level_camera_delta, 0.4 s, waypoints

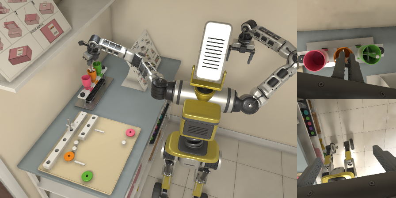R 531 834 1187, 0 100 0, 97 0 -23, 110. L -369 992 1349, -31 93 22, 58 0 82, 9. Base. Camera 1250, 1 70 72, 100 -2 0

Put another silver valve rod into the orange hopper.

R500500500 L500539500500500500491 B500500500
